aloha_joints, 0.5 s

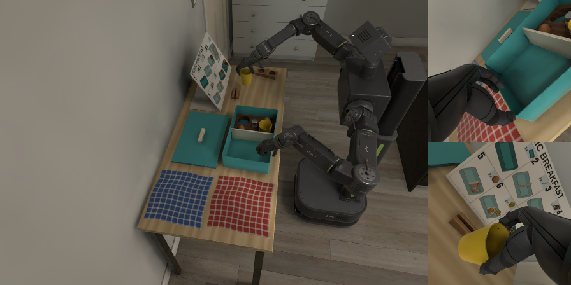R joints 115 42 -118 94 -109 60 -131, 621 -223 149, 2 -21 -98, 99 11 0, 63, tips 12 -2 105, 20 72 105, 5 75 105, -8 34 49, -18 33 44. L joints 34 91 -25 127 77 -64 32, 442 341 146, 0 0 -100, -99 14 0, 44, tips 13 -11 105, 20 -68 105, 6 -68 105, -9 -34 55, -18 -33 49. Torso joints 622. Base. Camera 436 1162 1229, 19 -61 -77, -98 -20 -7
[0.590, 1.581, -0.444, 2.217, 1.336, -1.122, 0.561, 0.55, 0.013, -0.011, 0.105, 0.020, -0.068, 0.105, 0.006, -0.068, 0.105, -0.009, -0.034, 0.055, -0.018, -0.033, 0.049, 2.007, 0.730, -2.056, 1.638, -1.894, 1.044, -2.286, 0.79, 0.012, -0.002, 0.105, 0.020, 0.072, 0.105, 0.005, 0.075, 0.105, -0.008, 0.034, 0.049, -0.018, 0.033, 0.044, 0.622, 0.000, 0.000, 0.000]

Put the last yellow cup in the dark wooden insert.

[0.590, 1.582, -0.444, 2.217, 1.337, -1.120, 0.561, 0.55, 0.013, -0.011, 0.105, 0.020, -0.068, 0.105, 0.005, -0.068, 0.105, -0.009, -0.034, 0.056, -0.018, -0.033, 0.049, 2.002, 0.523, -1.935, 1.627, -1.766, 0.988, -2.475, 0.60, 0.013, 0.010, 0.107, 0.019, 0.061, 0.104, 0.005, 0.071, 0.105, -0.008, 0.035, 0.048, -0.018, 0.034, 0.043, 0.621, 0.000, 0.000, 0.000]
